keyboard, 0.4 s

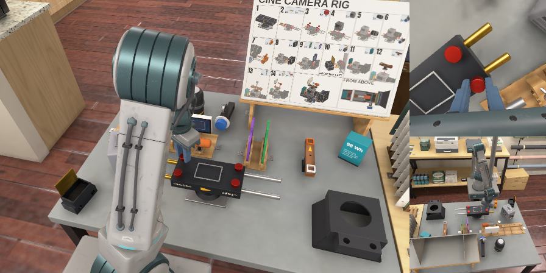R -81 680 599, 0 100 0, -71 0 70, 23. Base. Camera 795, -2 71 71, 100 2 0

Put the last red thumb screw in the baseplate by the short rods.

> e40 x23
